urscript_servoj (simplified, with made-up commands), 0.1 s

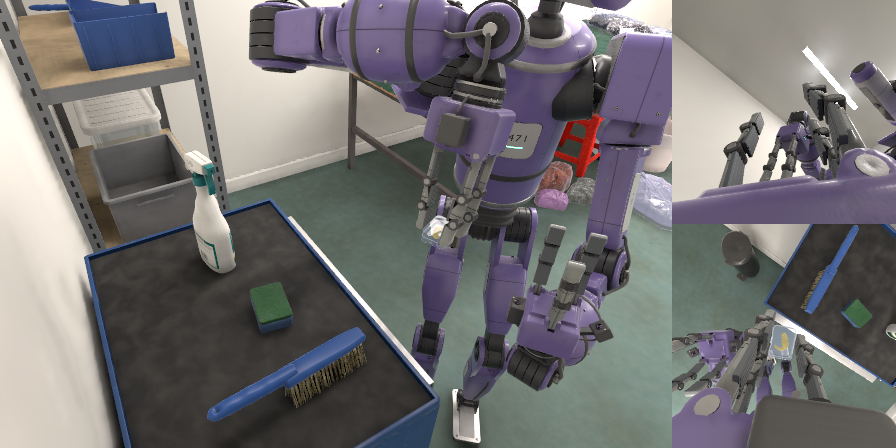R joints 107 71 -64 122 94 -99 99, 481 -141 299, 29 -11 -95, -41 -91 -2, 36. L joints 31 8 -22 82 12 85 -109, 468 48 261, -1 -3 100, -98 18 0, 64. Torso joints 526. Camera 1006 -161 680, -77 -20 -61, -25 97 0
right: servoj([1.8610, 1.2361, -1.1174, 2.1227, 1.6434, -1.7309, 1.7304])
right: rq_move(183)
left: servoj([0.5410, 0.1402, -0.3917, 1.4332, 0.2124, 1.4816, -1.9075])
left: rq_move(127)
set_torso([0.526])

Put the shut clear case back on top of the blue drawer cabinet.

right: servoj([1.7862, 1.3692, -1.1370, 2.1548, 1.6100, -1.6914, 1.7207])
right: rq_move(194)
left: servoj([0.5423, 0.1402, -0.3910, 1.4376, 0.2125, 1.4792, -1.9083])
